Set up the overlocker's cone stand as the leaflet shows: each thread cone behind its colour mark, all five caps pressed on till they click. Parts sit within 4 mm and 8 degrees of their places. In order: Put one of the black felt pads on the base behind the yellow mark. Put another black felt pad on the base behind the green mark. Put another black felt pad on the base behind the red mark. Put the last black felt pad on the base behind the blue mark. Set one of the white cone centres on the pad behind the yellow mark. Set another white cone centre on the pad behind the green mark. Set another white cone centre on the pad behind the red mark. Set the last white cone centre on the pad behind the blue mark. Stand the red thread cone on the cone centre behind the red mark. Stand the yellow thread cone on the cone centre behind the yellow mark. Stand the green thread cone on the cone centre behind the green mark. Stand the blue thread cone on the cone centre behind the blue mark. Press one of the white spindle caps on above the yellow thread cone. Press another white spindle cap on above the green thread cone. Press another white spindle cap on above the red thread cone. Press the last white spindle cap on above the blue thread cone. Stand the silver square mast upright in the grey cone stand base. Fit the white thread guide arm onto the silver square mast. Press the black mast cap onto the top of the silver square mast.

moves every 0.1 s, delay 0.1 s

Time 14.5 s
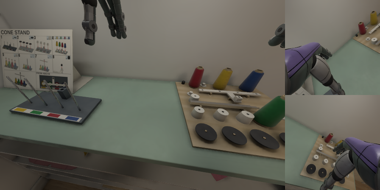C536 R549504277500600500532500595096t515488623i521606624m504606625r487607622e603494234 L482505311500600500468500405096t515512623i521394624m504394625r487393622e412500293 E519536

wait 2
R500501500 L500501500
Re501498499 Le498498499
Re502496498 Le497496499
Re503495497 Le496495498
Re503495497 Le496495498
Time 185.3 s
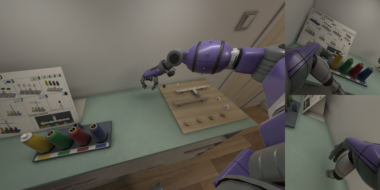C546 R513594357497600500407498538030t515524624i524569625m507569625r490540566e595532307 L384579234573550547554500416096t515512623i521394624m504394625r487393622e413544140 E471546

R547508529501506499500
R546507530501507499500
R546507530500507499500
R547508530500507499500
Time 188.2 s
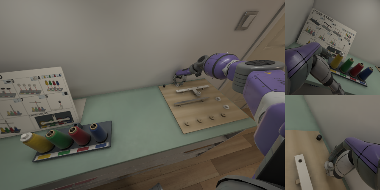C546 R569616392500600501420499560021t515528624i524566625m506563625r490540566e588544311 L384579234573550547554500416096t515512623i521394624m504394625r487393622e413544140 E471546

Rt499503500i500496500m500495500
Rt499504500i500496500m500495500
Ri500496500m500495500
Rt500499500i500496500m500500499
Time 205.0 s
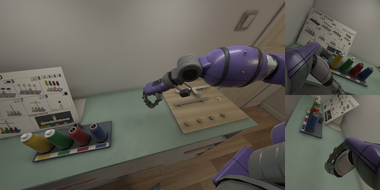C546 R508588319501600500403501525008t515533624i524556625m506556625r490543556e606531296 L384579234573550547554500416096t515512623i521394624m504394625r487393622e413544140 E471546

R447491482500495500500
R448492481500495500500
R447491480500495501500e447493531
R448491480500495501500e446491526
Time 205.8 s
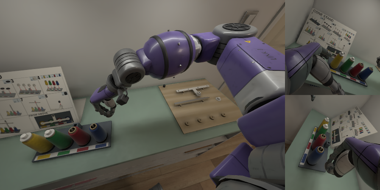C546 R463580303501600500401501510008t515533624i523556626m506555625r490543556e561525323 L384579234573550547554500416096t515512623i521394624m504394625r487393622e413544139 E471546

R448494479500495501500t501508498e443496501
R449498480500495501500t501510497e446498497
R451501480500495501500t502511497i498494498m500496498
R463506484501496501500t502512496i498493497
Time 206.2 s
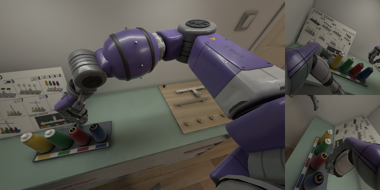C546 R440579294501600500400501502008t515533624i524556625m506555625r490543556e536523324 L384579234573550547554500416096t515512623i521394624m504394625r487393622e413544140 E471546

R477510491
R489508497500499501500m500495498
Rt501508498i499494498m500497499
R500500500
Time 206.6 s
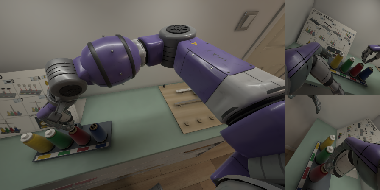C546 R431582290500600500400500499007t515533624i524556625m506555625r490543556e524526322 L384579234573550547554500416096t515512623i521394624m504394625r487393622e413544140 E471546

hold
hold
R500502500
R500504499
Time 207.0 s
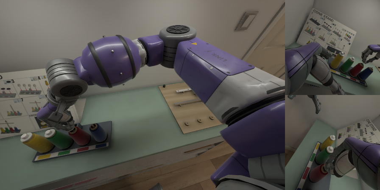C546 R431582290500600500400500499008t515532624i524556625m506555625r490543556e524526322 L384579234573550547554500416096t515512623i521394624m504394625r487393622e413544140 E471546

R500506499
R500506499
R500506500
R500506500
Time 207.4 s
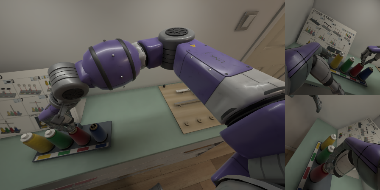C546 R431584290500600500400500499008t515532624i524556625m506555625r490543556e523527322 L384579234573550547554500416096t515512623i521394624m504394625r487393622e413544140 E471546

R500506500
R500506500
R500506500
R500507500
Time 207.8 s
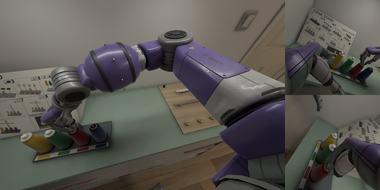C546 R431586290500600500400500499008t515532624i524555625m506555625r490543556e523529322 L384579234573550547554500416096t515512623i521394624m504394625r487393622e413544140 E471546

R501508500t502511497m500497498
R501507500500500499500t502512497i499494498m500496498
Rt502513496
hold
hold
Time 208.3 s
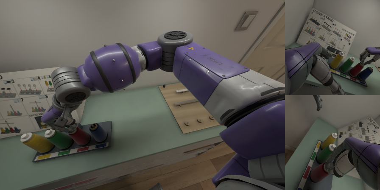C546 R431587290500600500400500499007t515532624i524555625m506555624r490543556e523529322 L384579234573550547554500416096t515512623i521394624m504394625r487393622e413544140 E471546

R501506500t501506498i499497499m500498499
R501505500t500500501i499500500m500499500
R501504500t500499500i500501500m500501500
R501503500t500499500i500502500m500502500
R501502500t500498499i501503500m500503499
R501499500t500497500i500504501m500503500
R500489500t500492500i501514501m500512501r500499504
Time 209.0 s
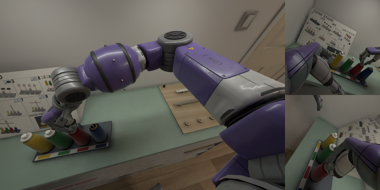C546 R431587290500600500400500499011t515530624i524556624m506557624r490543556e523529322 L384579234573550547554500416096t515512623i521394624m504394625r487393622e413544140 E471546

R503478501t500490500i500519500m500514501r500499505e503484500
R515476508500502500500t500494500i500512500r500499506e516482503
R529481515500505500500i499504500r500499505e531486506
R541492521500507500500r500499505
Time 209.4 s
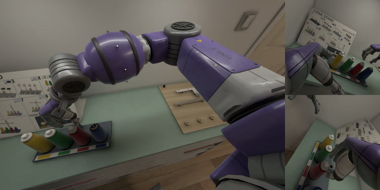C546 R434580291500600500400500500036t514521624i524573625m506571625r490542561e526524322 L384579234573550547554500416096t515512623i521394624m504394625r487393622e413544140 E471546

R547501524500507500500i500499500
R547506524499507499500
R547507524500507499500e551502498
R548508524500507499500
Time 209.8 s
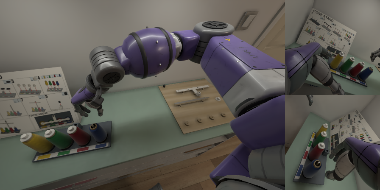C546 R455579302500600500401500512037t514521624i524573625m506572625r490541565e547524324 L384579234573550547554500416096t515512623i521394624m504394625r487393622e413544139 E471546

R548507524500507500500
R549508524500508500500
R548507524500508499500
R548507524500507499500e548503478
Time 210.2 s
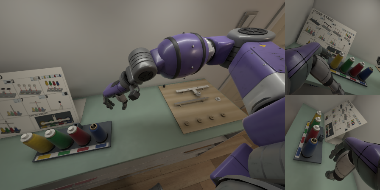C546 R476582312500600500403499523037t514521624i524573625m506572625r490541566e571527320 L384579234573550547554500416096t515512623i521394624m504394625r487393622e413544139 E471546

R548507524500507499500e549503474
R549507523500508500500e544504471
R548508522500508500500
R548507521500507499500
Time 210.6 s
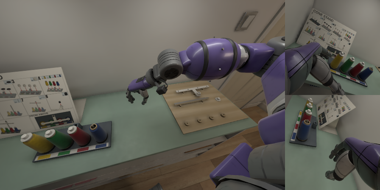C546 R497585322500600500406500534037t514521624i524573625m506572625r490541566e592528309 L384579234573550547554500416096t515512623i521394624m504394625r487393622e413544139 E471546

R550506521500507499500
R550508519499507499500
R550508519500508500500
R550507518500508500500
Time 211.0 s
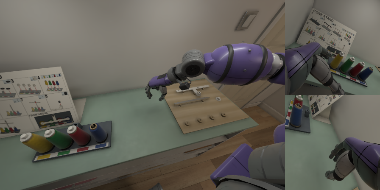C546 R519588331500600500410500544037t514521624i524573625m506572625r490541566e608531294 L384579234573550547554500416096t515512623i521394624m504394625r487393622e413544139 E471546

R551507517500507499500
R550507516500507499500
R551507515500508500500
R551507514500508500500e512503473
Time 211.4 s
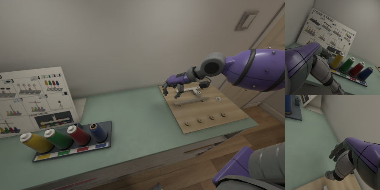C546 R541591338500600500416500554037t514521624i524573625m506572625r490541566e616532279 L384579234573550547554500416096t515512623i521394624m504394625r487393622e413544139 E471546

R553507514500508499500e510504475
R552507513500507499500e508504478
R552507512500507500500e506504482
R553507511500508500500e504504483
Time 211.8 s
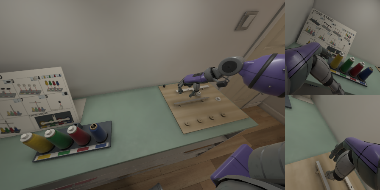C546 R564594343500600500422500563037t514521624i524573625m506572625r490541566e620533268 L384579234573550547554500416096t515512623i521394624m504394625r487393622e413544139 E471546

R554507510500508499500e504503486
R552507509500507499500e502503490
R552507510500507500500e500504494
R552508510500508500500e500504497
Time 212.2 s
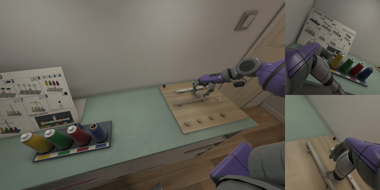C546 R587597348500600500430500571037t514521624i524573625m506572625r490541566e622535262 L384579234573550547554500416096t515512623i521394624m504394625r487393622e413544139 E471546

R553507510500508499500e499505501
R552507510500507499500
R552508510500507500500
R552511509500508500500
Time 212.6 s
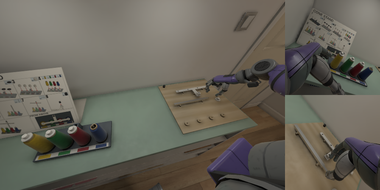C546 R610601352500600500438500579037t514521624i524573625m506572625r490541566e621538263 L384580234573550547554500416096t515512623i521394624m504394625r487393622e413544140 E471546

R548515509501507499500
R533518507500505499500
R518518504500503499500
R507512502
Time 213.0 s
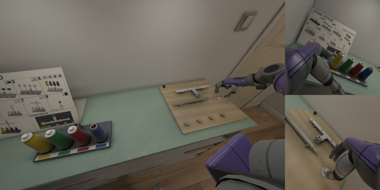C546 R627608355499600500445500584037t514521624i524573625m506572625r490541566e619539270 L384580234573550547554500416096t515512623i521394624m504394625r487393622e413544140 E471546

hold
R500500500
hold
R500501500t501503500i500497500m500497500
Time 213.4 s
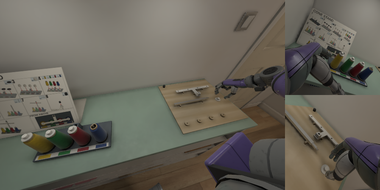C546 R628610355500600500446500584037t514521624i524573625m506572625r490541566e619540271 L384580234573550547554500416096t515512623i521394624m504394625r487393622e413544140 E471546

R501509500t501505500i500495500m500495500
R502516500t500505500i500495500
R501517501t500504500i500495500m500495500
R501514501t500504500i500495500m500495500
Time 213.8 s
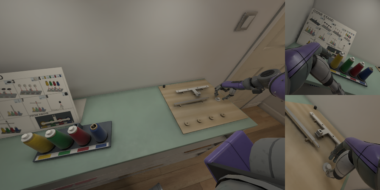C546 R629614355500600500446500584027t515526624i524567625m506568625r490541566e618541273 L384580234573550547554500416096t515512623i521394624m504394625r487393622e413544140 E471546

R500509500t500504500i500495500m500495500
Rt500504500i500495500m500495500
Rt500504500i500495500m500495500
Rt500504500i500495500m500495500
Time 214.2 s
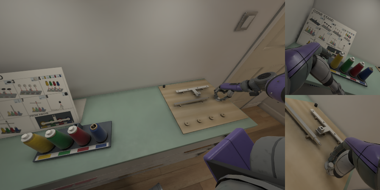C546 R628617355500600500446500584016t515530624i524561626m506561625r490541566e617541274 L384580234573550547554500416096t515512623i521394624m504394625r487393622e413544140 E471546

Rt500504500i500494500m500495500
Rt500505500i500494500m500495500
Rt500502499i499498499m500499499
Rt500507497i499497498m500498498
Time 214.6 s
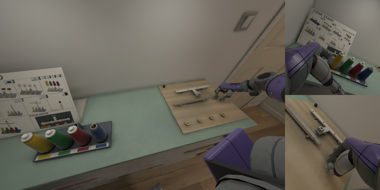C546 R629617355500600500446500584009t515532625i525556626m506556626r490541566e618541274 L384580234573550547554500416096t515512623i521394624m504394625r487393622e413544140 E471546

Rt501512496i498496498m500496498r500500497
Rt501514496i499494498m500495498
R500495500r500500497
R500486500i499493497m499494497r500500497
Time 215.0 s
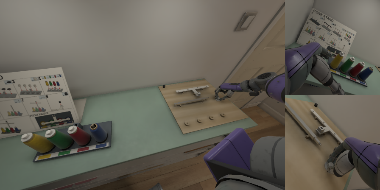C546 R629617355500600500446500584007t515534624i524557626m506557625r490541563e618541274 L384580234573550547554500416096t515512623i521394624m504394625r487393622e413544140 E471546

R491480498
R476477495r500500497
R462479493500501500500
R452483492500502500500r500501497e507493476
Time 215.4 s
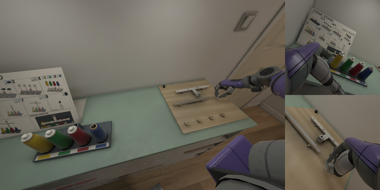C546 R622609354501600500446500584007t515534624i524557625m505556625r490541559e620539269 L384580234573550547554500416096t515512623i521394624m504394625r487393622e413544140 E471546

R448487491500502501500
R447489490500502501500
R447490490t502512497i498493498r500501499
R446491490500501501500
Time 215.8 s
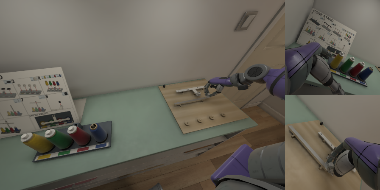C546 R599603350501600500449500586007t515534624i524557625m505556625r490542557e622534260 L384579234573550547554500416096t515512623i521394624m504394625r487393622e413544140 E471546

R445491490500502501500e499493504
R447491490e499498505
R446491490499502501500e498498511
R447491489499502501500e496500516
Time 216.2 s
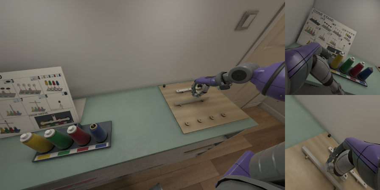C546 R579599346501600501450500587007t515534624i524557626m505556625r490543556e622530261 L384579234573550547554500416096t515512623i521394624m504394625r487393622e413544139 E471546

R447491488500502500500e496503517
R448491487500502500500
R447490485500502501500
R448491484500502501500
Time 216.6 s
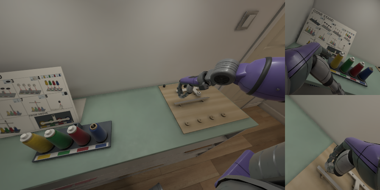C546 R553594340500600500453500588007t515534624i524557626m505556625r490543556e620531269 L384579234573550547554500416096t515512623i521394624m504394625r487393622e413544139 E471546

R449492484500502500500
R450492483499502500500
R449491481
R448490480500502500500
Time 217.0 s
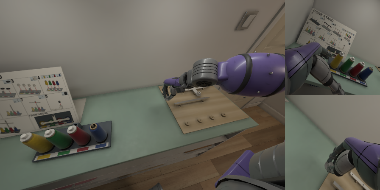C546 R531590333500600500456500590007t515534624i524557626m505556625r490543556e614531284 L384579234573550547554500416096t515512623i521394624m504394625r487393622e413544139 E471546

R450491480500502500500e462498548
R450491480500502500500e455495548
R450491480500502500500t502512496i498492497m501495498e447495546
R452492477e441496540
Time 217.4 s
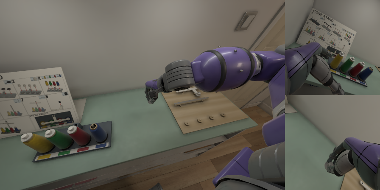C546 R509587325500600500458500591007t515534624i524557626m505556625r490543556e597531305 L384579234573550547554500416096t515512623i521394624m504394625r487393622e413544140 E471546

R452491474500502500500e437493537
R452491473
R451491473500502500500
R451491474
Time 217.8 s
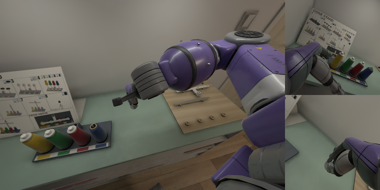C546 R488582314500600500461500592007t515534624i524557626m507556625r490543556e571529320 L384579234573550547554500416096t515512623i521394624m504394625r487393622e413544139 E471546

R452492474499501500500e431494507
R452493474499502500500e432493500
R453495474e434494493
R452498473500501501500e436487487
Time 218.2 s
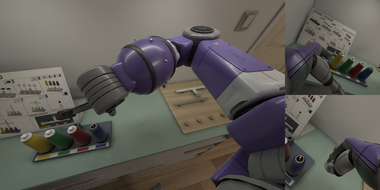C546 R467579302501600500464501593007t515534624i524557626m507556625r490543556e540527325 L384579234573550547554500416096t515512623i521394624m504394625r487393622e413544140 E471546

R460502479500501501500e450489486
R472508485e466499489
R485509492
R494505497
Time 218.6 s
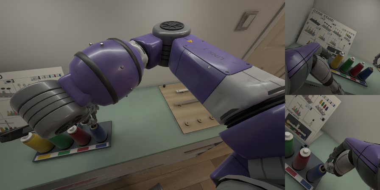C546 R452581294500600500465500594007t515534624i524557626m507556625r490543556e519524320 L384579234573550547554500416096t515512623i521394624m504394625r487393622e413544140 E471546

hold
hold
hold
R501500499
R501501498
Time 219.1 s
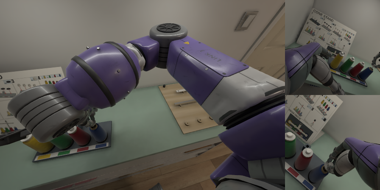C546 R451582294500600500464500593007t515534624i524557626m507556625r490543556e517524319 L384579234573550547554500416096t515512623i521394624m504394625r487393622e413544140 E471546

R500503498
R500505499
R500506500
R500506500
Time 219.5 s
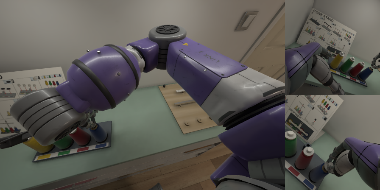C546 R451583293500600500464500593007t515534624i524557626m507556625r490543556e517525319 L384579234573550547554500416096t515512623i521394624m504394625r487393622e413544140 E471546

R500506500
R500505500
R500505500
R500506500
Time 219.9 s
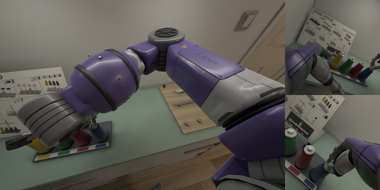C546 R451586293500600500464500593007t515534624i524557626m507556625r490543556e516527319 L384579234573550547554500416096t515512623i521394624m504394625r487393622e413544140 E471546

R500506500
R500507500
R500509500
hold
